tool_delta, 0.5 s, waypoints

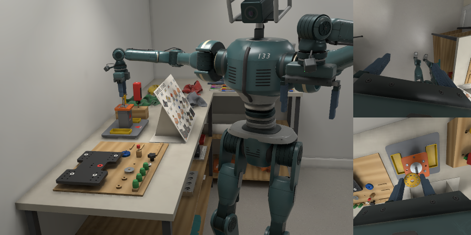R -307 454 1781, 1 100 0, 17 0 98, 41. L 325 281 846, 0 100 0, -81 0 58, 110. Base. Camera 673, -1 32 95, 100 4 0

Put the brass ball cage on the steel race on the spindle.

R507516512499500500483 L500500500 B500500500
